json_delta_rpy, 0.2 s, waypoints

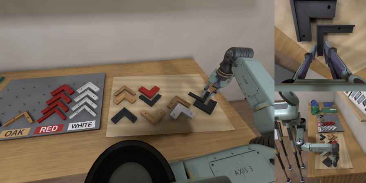R 574 -480 30, 0 0 -100, 76 64 0, 24. Base. Head -8 50. Camera 232 -11 526, 64 -9 -77, -14 -99 0

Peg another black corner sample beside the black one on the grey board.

{"arm": {"position": {"x": 0.0, "y": -0.2, "z": -0.9}, "rotation": {"roll": 0.2, "pitch": 0.1, "yaw": 0.0}, "grip": 0.09}, "base": {"forward": 0.0, "left": 0.1, "turn_left": 0.0}, "head": {"pan": 0.1, "tilt": 0.0}}
